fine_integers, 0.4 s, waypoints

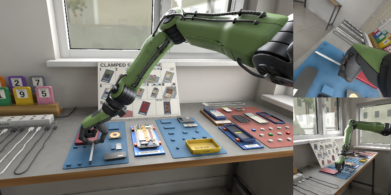R 481 -462 10, 6 0 -100, 100 -5 6, 0, tips 18 36 106, 19 54 109, 6 43 66, -10 41 58. Base. Camera 383 94 375, -16 -93 -32, -99 17 2
48080,-46159,1004,22450,21423,676,0,1773,3644,10634,1926,5391,10851,625,4330,6636,-978,4144,5783,0,0,0

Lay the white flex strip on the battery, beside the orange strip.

48093,-46169,5430,22449,21413,668,0,1869,4316,10305,2015,4785,10517,626,4430,6366,-979,4264,5640,5,0,7
